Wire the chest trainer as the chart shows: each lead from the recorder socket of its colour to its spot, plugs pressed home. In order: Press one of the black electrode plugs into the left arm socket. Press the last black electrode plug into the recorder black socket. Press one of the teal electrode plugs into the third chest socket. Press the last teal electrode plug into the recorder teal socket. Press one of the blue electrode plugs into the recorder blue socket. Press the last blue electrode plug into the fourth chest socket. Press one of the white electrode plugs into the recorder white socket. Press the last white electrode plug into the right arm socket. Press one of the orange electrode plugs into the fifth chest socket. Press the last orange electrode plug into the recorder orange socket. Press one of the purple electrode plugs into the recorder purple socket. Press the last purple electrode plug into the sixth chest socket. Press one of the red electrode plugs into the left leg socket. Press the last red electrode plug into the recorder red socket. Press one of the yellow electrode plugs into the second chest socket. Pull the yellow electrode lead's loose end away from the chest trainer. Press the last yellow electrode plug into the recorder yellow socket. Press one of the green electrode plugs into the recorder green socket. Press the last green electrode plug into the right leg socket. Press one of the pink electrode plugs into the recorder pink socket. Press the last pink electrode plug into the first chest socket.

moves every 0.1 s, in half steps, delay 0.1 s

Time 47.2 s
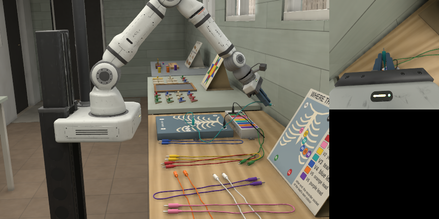C513 R609588629562578504461534414010e507474623

R491494513509514505500
R492496512509512505500
R492496512512512505500
R483494525523524513500
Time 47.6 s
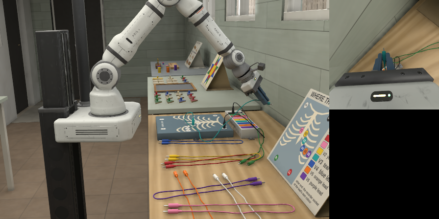C513 R607587631560580503452538421010e505473625

R474492541537538519500
R468490554545546524500
R469490556547548526500
R471492551547544526500
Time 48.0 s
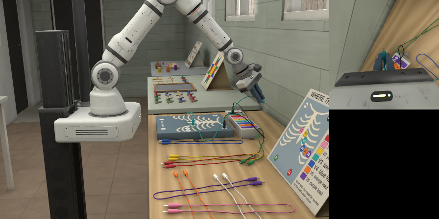C513 R602585639551586509429547447010e503471627

R472494550547542526500
R472494550548540527500
R473492551551540527500
R473494551553540528500
